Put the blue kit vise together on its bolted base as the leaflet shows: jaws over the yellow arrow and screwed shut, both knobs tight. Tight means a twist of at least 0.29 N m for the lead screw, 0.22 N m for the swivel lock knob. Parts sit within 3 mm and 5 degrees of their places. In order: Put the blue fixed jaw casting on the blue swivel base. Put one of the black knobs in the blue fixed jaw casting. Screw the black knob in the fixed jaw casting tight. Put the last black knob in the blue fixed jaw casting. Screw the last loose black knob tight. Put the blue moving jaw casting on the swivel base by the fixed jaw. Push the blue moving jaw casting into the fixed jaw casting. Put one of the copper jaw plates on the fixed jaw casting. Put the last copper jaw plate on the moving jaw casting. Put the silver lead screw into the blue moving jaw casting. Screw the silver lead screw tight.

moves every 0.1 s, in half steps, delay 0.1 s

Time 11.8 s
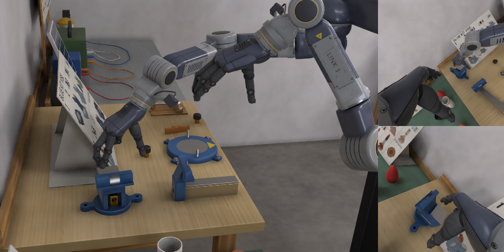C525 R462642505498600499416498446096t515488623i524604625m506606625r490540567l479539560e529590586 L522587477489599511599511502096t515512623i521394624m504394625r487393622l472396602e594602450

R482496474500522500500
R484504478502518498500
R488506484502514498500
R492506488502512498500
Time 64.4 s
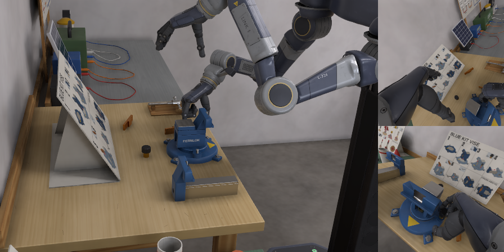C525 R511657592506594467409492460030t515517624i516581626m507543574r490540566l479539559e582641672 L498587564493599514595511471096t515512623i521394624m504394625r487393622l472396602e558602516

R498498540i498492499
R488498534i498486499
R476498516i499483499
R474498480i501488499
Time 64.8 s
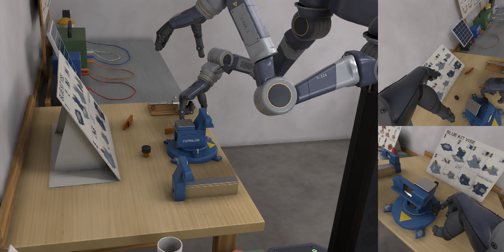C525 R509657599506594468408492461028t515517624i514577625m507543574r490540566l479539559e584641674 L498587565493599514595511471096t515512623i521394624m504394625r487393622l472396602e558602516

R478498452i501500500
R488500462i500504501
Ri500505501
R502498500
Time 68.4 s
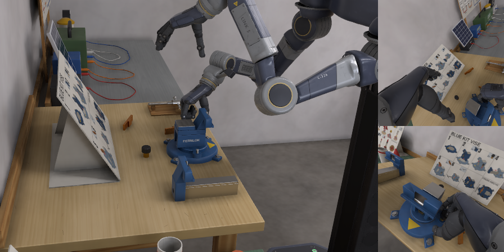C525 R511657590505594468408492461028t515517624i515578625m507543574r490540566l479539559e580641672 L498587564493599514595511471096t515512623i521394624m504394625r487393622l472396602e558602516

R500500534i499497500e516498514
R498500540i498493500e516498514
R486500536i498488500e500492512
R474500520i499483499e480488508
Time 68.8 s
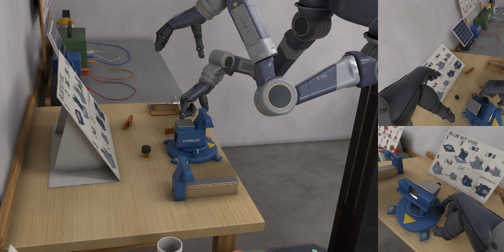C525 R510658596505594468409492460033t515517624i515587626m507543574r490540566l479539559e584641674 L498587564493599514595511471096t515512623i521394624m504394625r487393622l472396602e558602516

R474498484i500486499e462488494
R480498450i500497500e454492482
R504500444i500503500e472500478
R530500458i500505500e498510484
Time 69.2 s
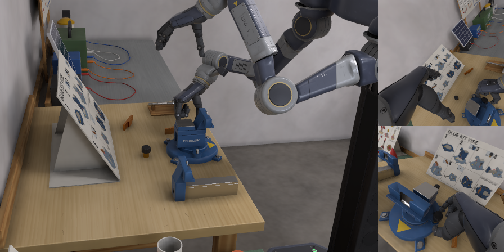C525 R505658591506594468408492461025t515517624i515572625m507543574r490540566l479539559e577638673 L498587565493599514595511471096t515512623i521394624m504394625r487393622l472396602e558602517

R534498490
R524498518
R512498530
R504500530
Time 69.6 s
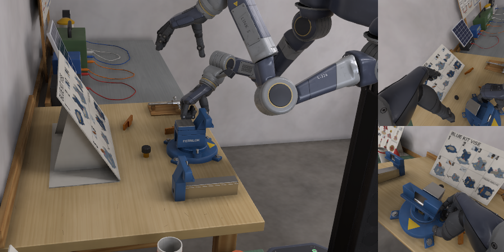C525 R511658590505594468408492461028t515517624i515577625m507543574r490540566l479539559e580641672 L498587564493599514595511471096t515512623i521394624m504394625r487393622l472396602e558602516

R500500534i500497500
R498500540i499493500
R486498534i498487500
R474498520i499483499
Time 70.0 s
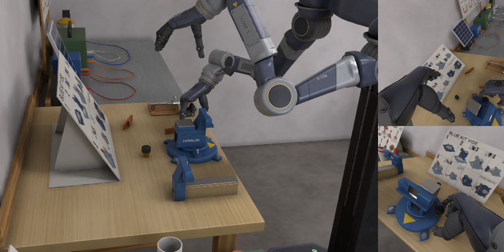C525 R510658596506594468409492460033t515517624i515587626m507543574r490540566l479539559e584641674 L498587564493599514595511471096t515512623i521394624m504394625r487393622l472396602e558602516

R474498482i500486499
R482500450i500498500
R506500444i500503500e472498482
R528498458i500505500e496506488
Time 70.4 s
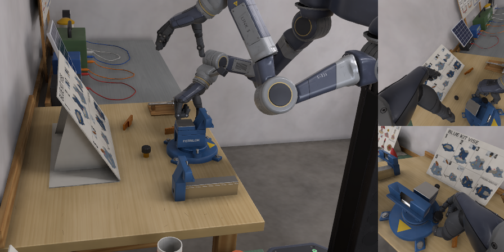C525 R505658591506594468408492461025t515517624i515572625m507543574r490540566l479539559e577639673 L498587565493599514595511471096t515512623i521394624m504394625r487393622l472396602e558602517

R534498490e518510496
R526498518e528508508
R512498530e524504512
R504500530e516500512
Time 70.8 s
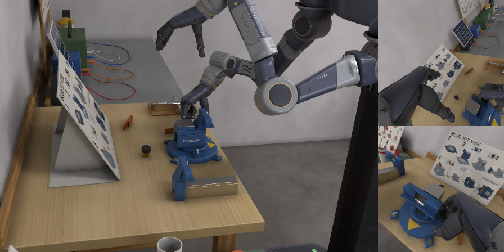C525 R511657590505594468408492461028t515517624i515577625m507543574r490540566l479539559e580640672 L498587564493599514595511471096t515512623i521394624m504394625r487393622l472396602e558602516

R500500534e516498514
R496500540i498494500e516498514
R484500536i498488500e500492512
R474500522i498483499e480488508
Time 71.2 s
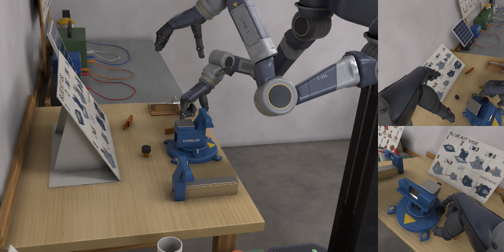C525 R510658595506594468409492460033t515517624i515587626m507543574r490540566l479539559e583640674 L498587564493599514595511471096t515512623i521394624m504394625r487393622l472396602e558602516

R474498484i500486499e462488494
R478498454i500497500e454490482
R488498462i500503500e468494486
R498500484
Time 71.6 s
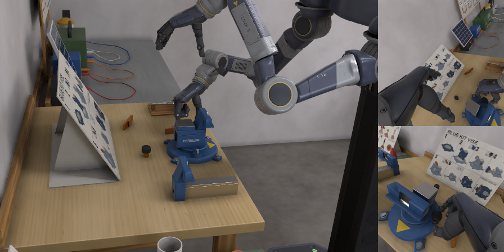C525 R505658592506594468409492460025t515517624i514572625m507543574r490540566l479539559e577638673 L498587565493599514595511471096t515512623i521394624m504394625r487393622l472396602e558602517

Ri500503500
hold
hold
hold
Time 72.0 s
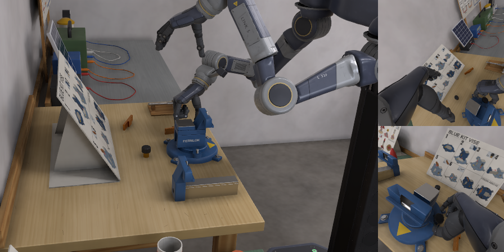C525 R504658591506594468408492461027t515517624i514576625m507543574r490540566l479539559e576638673 L498587565493599514595511471096t515512623i521394624m504394625r487393622l472396602e558602516

R522498484
R540498476
R538496494
R526498518
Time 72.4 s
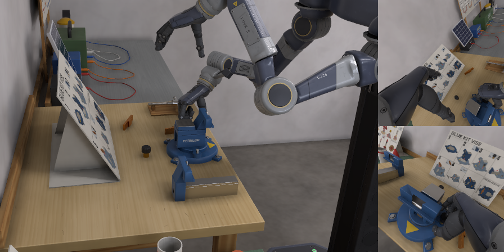C525 R509658588506594468408492461027t515517624i514576625m507543574r490540566l479539559e577640671 L498587564493599514595511471096t515512623i521394624m504394625r487393622l472396602e558602516

R512500530
R502500532i500499500
R498500538i499495500
R496500544i498491499e514494518
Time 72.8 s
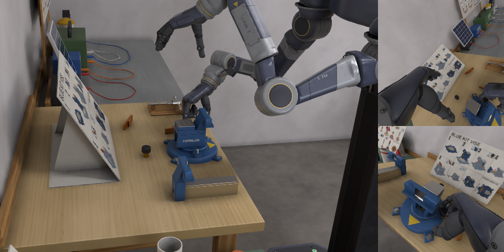C525 R512658592506594467409492459032t515517624i517585626m507543574r490540566l479539559e583641673 L498587563493599514595511471096t515512623i521394624m504394625r487393622l472396602e558602516

R484498540i498485499e500488518
R474498524i498479499e480486508
R474498484i500483499e462490494
R482498450i500497500e454492482
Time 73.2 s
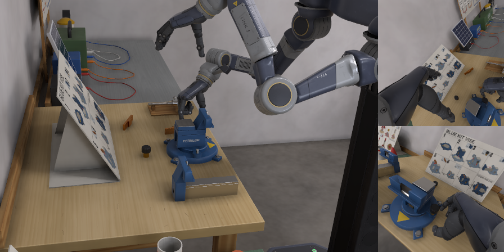C525 R507658598506594468408492461026t515517624i515573625m507543574r490540566l479539559e583639676 L498587565493599514595511471096t515512623i521394624m504394625r487393622l472396602e558602517

R506498442i500504500e472502478
R530500456i500505500e498510482
R534498490e518512496
R524498520e526508508
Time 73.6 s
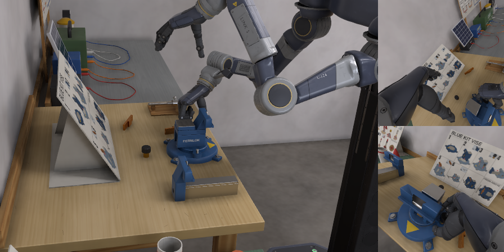C525 R510658588506595468408492461027t515517624i515575625m507543574r490540566l479539559e577639672 L498587564493599514595511471096t515512623i521394624m504394625r487393622l472396602e558602516

R512500530
R502500530i500499500
R498500538i499495500
R496500544i498491500
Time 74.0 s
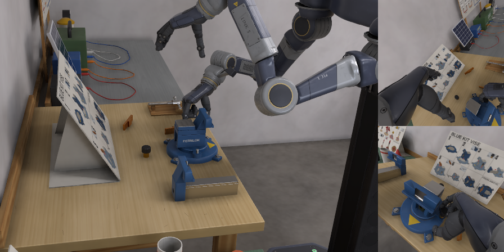C525 R512658592506594467409492459032t515517624i518585626m507543574r490540566l479539559e582641673 L498587564493599514595511471096t515512623i521394624m504394625r487393622l472396602e558602516

R484498540i498485500
R474498524i498479499
R476498486i499482498
R482498450i499495499
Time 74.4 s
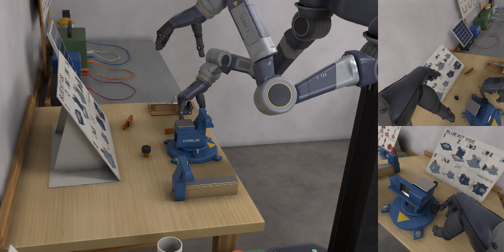C525 R507658598506594468408492461026t515517624i515573625m507543574r490540566l479539559e583639676 L498587565493599514595511471096t515512623i521394624m504394625r487393622l472396602e558602517

R504500442i500503501e470498482
R530500454i500505501
R534498490i500505500
R524498520i500503500
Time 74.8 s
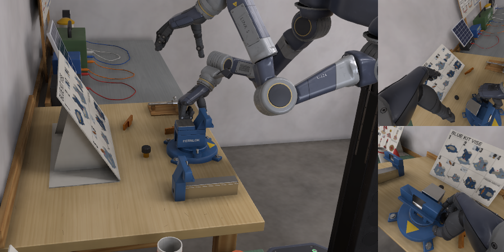C525 R509658588506595468408492461026t515517624i515574625m507543574r490540566l479539559e577639672 L498587564493599514595511471096t515512623i521394624m504394625r487393622l472396602e558602516

R512498530
R502500530
R498500538i499495499
R500500544i498491499
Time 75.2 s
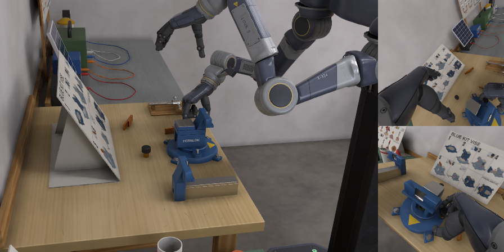C525 R512658592506594467409492459032t515517624i518585626m507543574r490540566l479539559e582641673 L498587564493599514595511471096t515512623i521394624m504394625r487393622l472396602e558602516

R502498536i498485499
Ri497478499
Ri498474499
Ri499471498
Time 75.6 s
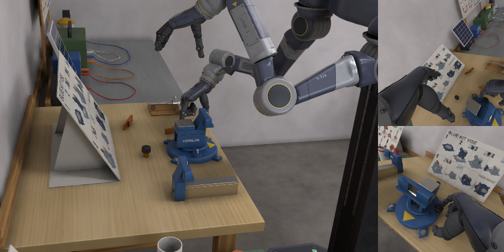C525 R511658597505594468408492461034t515517624i514589625m507543574r490540566l479539559e585641675 L497587564493599514595511471096t515512623i521394624m504394625r487393622l472396602e558602516

Ri502475498
R506500494i502483497
R490500498i500498500
R472500504i499510502
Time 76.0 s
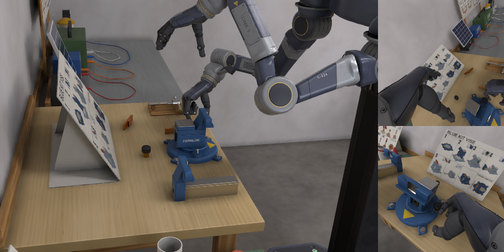C525 R511658598506594468408492461020t515517624i516562623m507543574r490540566l479539559e586641675 L498587565493599514595511471096t515512623i521394624m504394625r487393622l472396602e558602517

R468500488i499514502e462484502
R476498458i500514502e452486488
R500498446i500508501e466498480
R526498452i500502500e492510480
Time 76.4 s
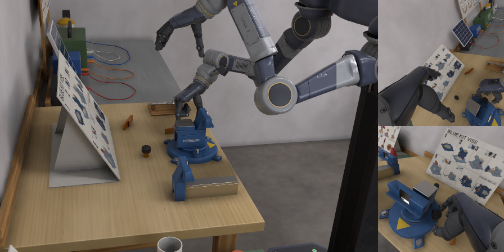C525 R505658593506594468408492461027t515517624i515576625m507543574r490540566l479539559e578638674 L498587565493599514595511471096t515512623i521394624m504394625r487393622l472396602e558602516

R536498478e514514492
R528498512e526510506
R516500528e526504512
R504498530
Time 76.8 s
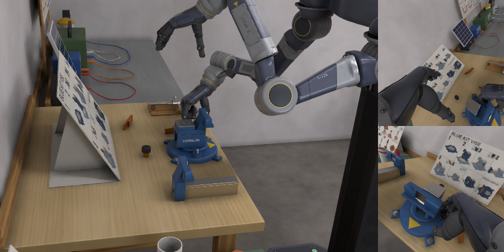C525 R511658590505594468408492461028t515517624i515577625m507543574r490540566l479539559e580640673 L498587564493599514595511471096t515512623i521394624m504394625r487393622l472396602e558602516

R500500534
R498500542i498493500
R486498544i497490499
R468498540i496485499
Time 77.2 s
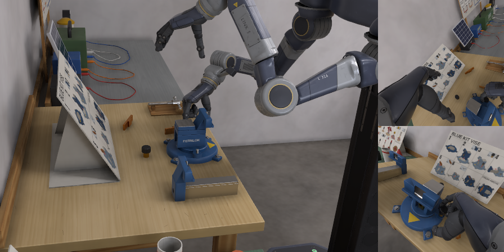C525 R512658593507594467410492458033t515517624i520588626m507543574r490540566l479539559e584640675 L498587563493599514595511471096t515512623i521394624m504394625r487393622l472396602e558602516

R458498520i494482498
R468498482i495480498
R484498462500494502500i498490498
R496498476500482504500i499498500
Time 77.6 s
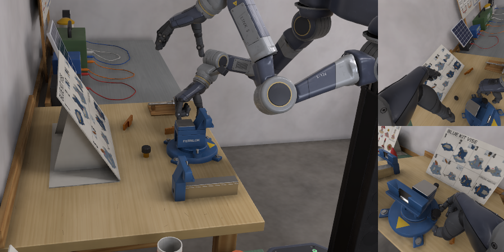C525 R505658594506594468409492459024t515517624i515570624m507543574r490540566l479539559e578638674 L498587566493599514595511471096t515512623i521394624m504394625r487393622l472396602e558602517

R502498492500474504500i500506501e482480516
R502498498502470506500i500508501
R500500500502468504500
R500498498500468504500
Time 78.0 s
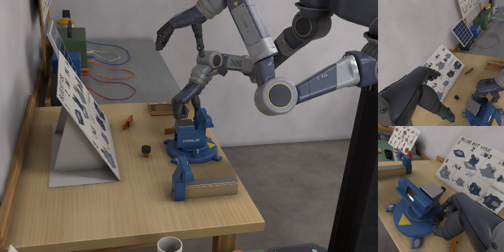C525 R505658592510595471420490441027t515517624i515574625m507543574r490540566l479539559e574634676 L498587564493599514595511471096t515512623i521394624m504394625r487393622l472396602e558602516

R502498498500468504500
R502498498500468504500
R502498498500468504500
R502500498502468504500
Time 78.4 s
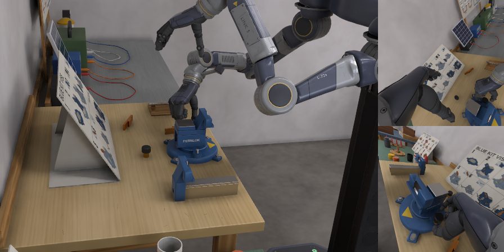C525 R505658591514595474437488423027t515517624i515576625m507543574r490540566l479539559e569631677 L498587564493599514595511471096t515512623i521394624m504394625r487393622l472396602e558602516

R502498498502468504500e472480496
R502498498500468504500
R502498498500470504500
R502498496502474504500
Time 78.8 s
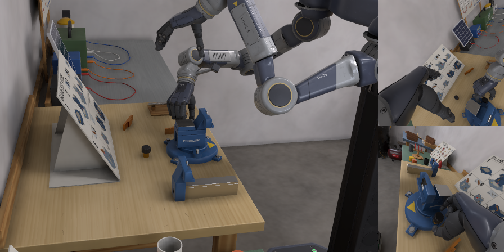C525 R505658591517596478458487410027t515517624i515576625m507543574r490540566l479539559e564627676 L498587564493599514595511471096t515512623i521394624m504394625r487393622l472396602e558602516

R502498498502484502500
R504500498
hold
hold
Rt500502500i500499500
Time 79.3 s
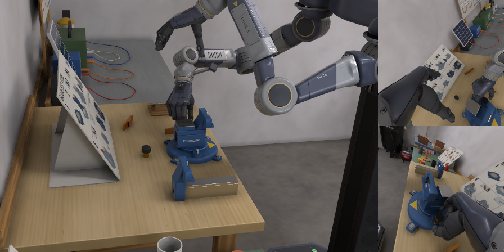C525 R505658591518596481468487406027t515517624i515576625m507543574r490540566l479539559e561626674 L498587564493599514595511471096t515512623i521394624m504394625r487393622l472396602e558602516

Rt500505500i500496500
hold
Rt500504500i500496500
R502498500t500503500i500496500
Rt500503500i500496500
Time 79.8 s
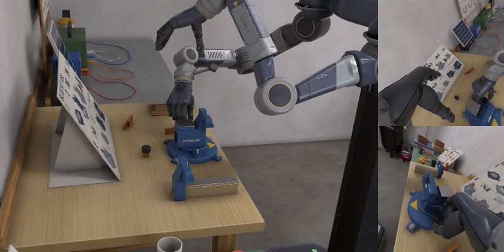C525 R505658591518596481468487406021t515522624i515572625m507543574r490540566l479539559e561626674 L498587564493599514595511471096t515512623i521394624m504394625r487393622l472396602e558602516

Rt500503500i500496500
Rt500503500i500496500
Rt500503500i500496500
Rt500504500i500496500
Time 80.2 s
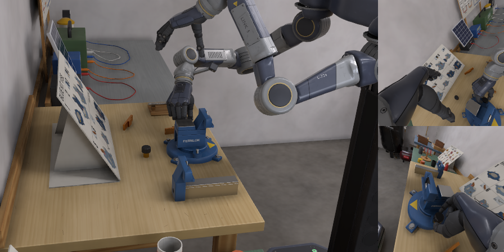C525 R505658591518596481468487406015t515525624i515568625m507543574r490540566l479539559e561626674 L498587564493599514595511471096t515512623i521394624m504394625r487393622l472396602e558602516

Rt500501500i500499500
Rt501515496i502485496m500500499r500500498l500501499
Rt503529490i505472489m500500497r500500497l500500497
Rt504536485i507466484l501500497
Rm500500497r500500497l501501497
R504498498500510502500t504536484i506465483m500500497r500500497l501501498
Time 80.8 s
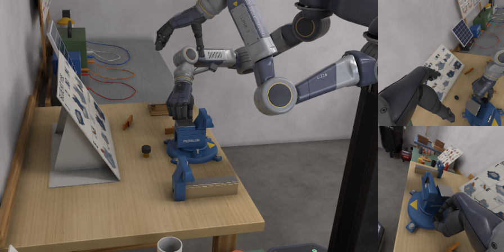C525 R505658591518596481467487406011t515528624i515564625m507543571r490540563l479539557e561626674 L498587565493599514595511471096t515512623i521394624m504394625r487393622l472396602e558602516

R504500500500524502500m500500497l500500498
R504500500500532500500m500500497r500500497l500500498e526510514
R502500500500534500500m500500497l500500498
R502500500500536500500
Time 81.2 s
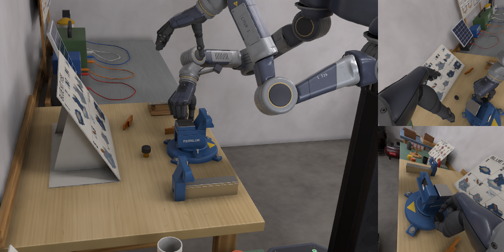C525 R505658591514597478451488414010t512529624i515565625m507543567r490540560l479540554e565627676 L498587565493599514595511471096t515512623i521394624m504394625r487393622l472396602e558602516

R502500500500536500500t509535485m500500497r500501498l500501498
R500500500500534502500
R500500500500534502500
R500500502500536500500t515535485m500501499r499501499l500501499e520516498
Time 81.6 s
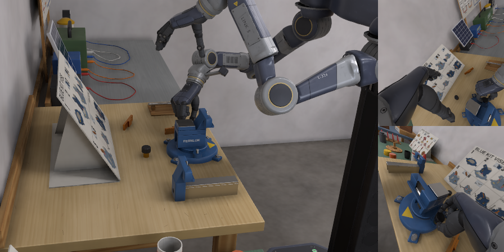C525 R506658591508597476431488429009t507530623i516564625m507543564r491541557l479541552e570631677 L498587564493599514595511471096t515512623i521394624m504394625r487393622l472396602e558602516

R500500502498536500500
R500500502498526502500t519534485i505466483m500501499
R498500504500512502500t521535485r500501499
hold
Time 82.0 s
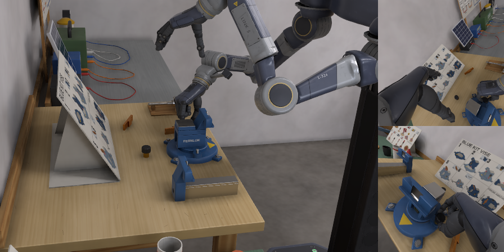C525 R506658591503596474418487445008t503531622i518563625m507544563r490542557l478542551e574634676 L498587564493599514595511471096t515512623i521394624m504394625r487393622l472396602e558602516

Rt523535484r500501499
hold
R498500504500512500500t525535484
R500500504500524500500
R500500504500530502500
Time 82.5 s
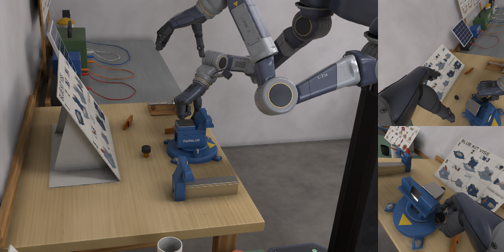C525 R506658591503597474416488447008t504531622i518564625m507545563r490543556l478542551e574635676 L498587564493599514595511471096t515512623i521394624m504394625r487393622l472396602e558602516

R500498504500532502500
R498498504500526502500e506514486
hold
hold
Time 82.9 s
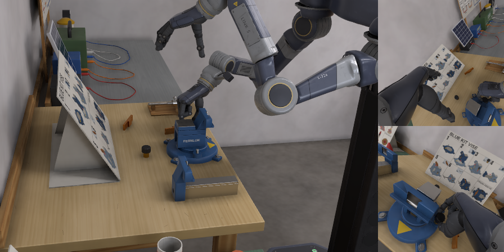C525 R506658591497597474408488464008t504531622i519563625m507545563r490543556l478542551e577639672 L498587564493599514595511471096t515512623i521394624m504394625r487393622l472396602e558602516

hold
Rt520533487
R500496504t512515497i500485495
Rt500499500i500501500
R500496504500502500500t501498500i500502500
R500494504500494500500t501497500i500503500
R502492500500486500500t501497500i501503500
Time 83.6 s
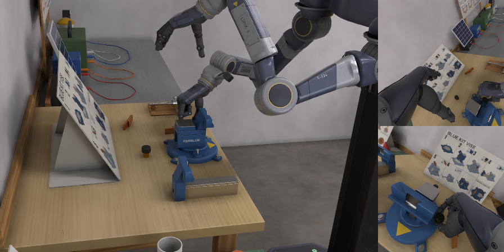C525 R505658591497597474407488465011t503529622i519566626m507545563r490543556l478542551e577639672 L498587564493599514595511471096t515512623i521394624m504394625r487393622l472396602e558602516

R502488500500480500500t504489501i499509500m500499504r500498502l500499501
R502486500500476500500t508490502i498510500m500499506r500498506l501498505
R500472500500474500500t508493502i497505500m499500506r500500505l500499504
R500454498498474500500t507498501m499500506r500500503l500499503
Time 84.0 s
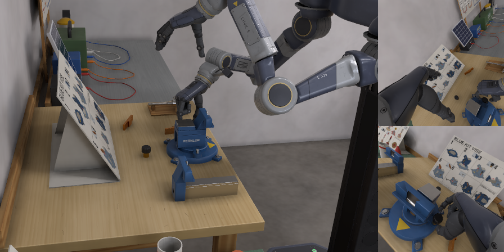C525 R505655592500597474413488452024t507520623i518574626m507544566r490541558l478540553e574635676 L498587565493599514595511471096t515512623i521394624m504394625r487393622l472396602e558602516

R502434498498476500500i498499500m500500505r500500502l500500502e458452520
R502420500500480500500m500500504r500500502
R502424498500486500500t501500500r500500502
R502438498500488500500t501500500r500500502l500500502
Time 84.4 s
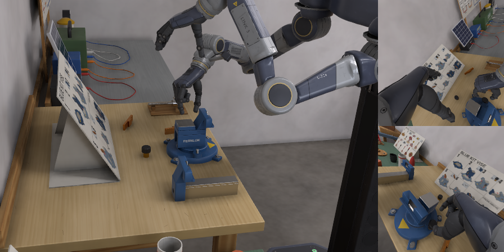C525 R505642592505597474423487438026t514518624i515575626m506544573r490541562l478540556e566625680 L498587565493599514595511471096t515512623i521394624m504394625r487393622l472396602e558602516

R504464498m500500501r500500502
Rr500500502
Rl501500501
Rr500499501
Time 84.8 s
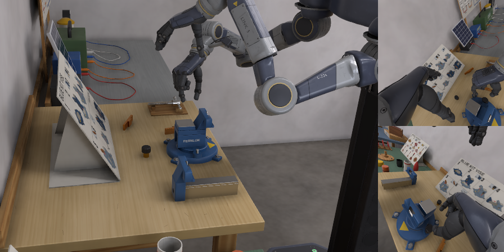C525 R505633591506597475426487434026t515518624i515575626m506544574r490541565l478540558e562621680 L498587564493599514595511471096t515512623i521394624m504394625r487393622l472396602e558602516

R502500502500500502500
R504506514504498508500l500499501
R508512530506498516500
R510518546508498522500
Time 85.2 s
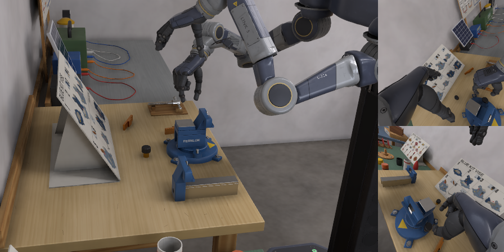C525 R505635594502597476428485433026t515518624i515575626m506544574r490540566l479539559e563621681 L498587564493599514595511471096t515512623i521394624m504394625r487393622l472396602e558602516

R512524560510496524500e566522529
R513530574512492526500e582524531
R513534584512492526500e594528525
R513534584508492522500e596526517
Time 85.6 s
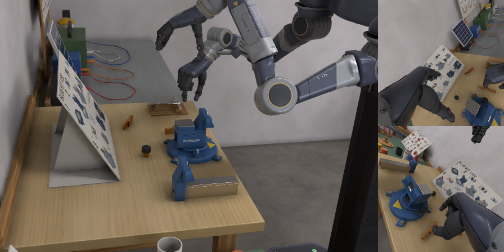C525 R507641609484597483434477428026t515518624i515575626m506544574r490540566l478539560e578627687 L498587565493599514595511471096t515512623i521394624m504394625r487393622l472396602e558602516

R511532576506492520500e588522507
R510528562506494518500e572518501
R510522548504494514500
R506510528
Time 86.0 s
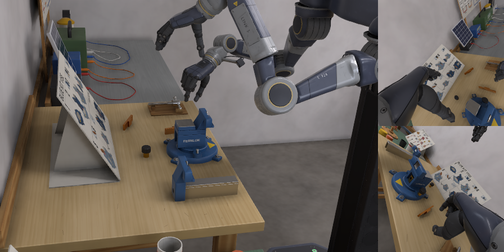C525 R508647625470594486442470424026t515518624i515575626m506544574r490540566l478539560e598633689 L498587565493599514595511471096t515512623i521394624m504394625r487393622l472396602e558602516

R502502508
hold
hold
hold
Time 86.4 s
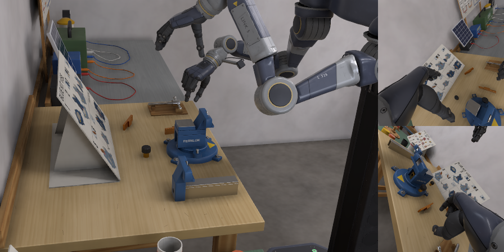C525 R508648627469594486443470424026t515518624i515575626m506544574r490540566l478539560e602633689 L498587565493599514595511471096t515512623i521394624m504394625r487393622l472396602e558602516

R504490498e498490500 L504490498e500490500
R504474498e498476500 L504474498e500476500
R502460500e498464500 L504460498e500462500
R502450498e494456502 L504450498e498452502
